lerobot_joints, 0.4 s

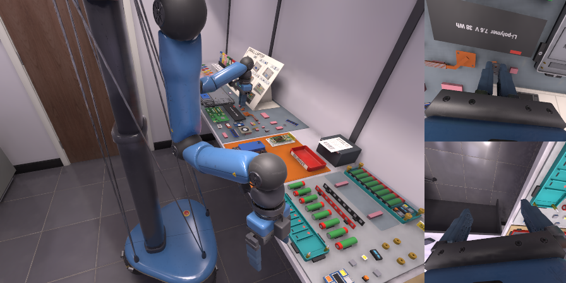R joints 63 -6 124 0 -103 0, 240 -532 88, 12 -23 -97, 89 46 0, 94. L joints 16 7 103 0 -110 -9, 457 324 49, 0 0 -100, -12 99 0, 14. Torso joints 820. Base. Camera 33 -763 602, 18 79 -59, 98 -21 3
{"right_j1.pos": 63.2, "right_j2.pos": -5.8, "right_j3.pos": 123.9, "right_j4.pos": 0.1, "right_j5.pos": -103.4, "right_j6.pos": -0.2, "right_grip.pos": 100, "left_j1.pos": 16.2, "left_j2.pos": 7.1, "left_j3.pos": 103.1, "left_j4.pos": 0.3, "left_j5.pos": -110.2, "left_j6.pos": -9.3, "left_grip.pos": 15, "t1.pos": 820.4, "forward.pos": 0.0, "left.pos": 0.0, "turn_left.pos": 0.0}

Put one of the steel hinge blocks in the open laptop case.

{"right_j1.pos": 63.2, "right_j2.pos": -5.8, "right_j3.pos": 123.8, "right_j4.pos": 0.1, "right_j5.pos": -103.3, "right_j6.pos": -0.2, "right_grip.pos": 100, "left_j1.pos": 28.0, "left_j2.pos": 8.8, "left_j3.pos": 100.7, "left_j4.pos": -0.1, "left_j5.pos": -109.5, "left_j6.pos": -21.2, "left_grip.pos": 11, "t1.pos": 820.3, "forward.pos": 0.1, "left.pos": 0.0, "turn_left.pos": 0.0}
